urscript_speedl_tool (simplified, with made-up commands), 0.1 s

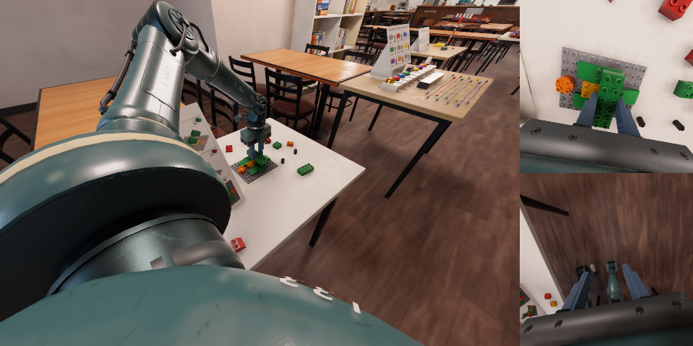R 413 163 76, 0 100 0, 67 -1 -74, 54. L -13 445 577, 1 100 0, 77 0 64, 30. Base. Head 50 44. Camera 504, 0 69 72, 100 0 0

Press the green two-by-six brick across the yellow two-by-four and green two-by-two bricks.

right: speedl(in_tool([0.000, 0.000, 0.000, 0.00, 0.00, 0.00]), a=5)
right: rq_move(130)
left: speedl(in_tool([0.002, 0.005, 0.016, 0.00, 0.00, 0.00]), a=5)
left: rq_move(255)
set_base([0.000, 0.000, 0.00])
set_head([0.00, 0.00])
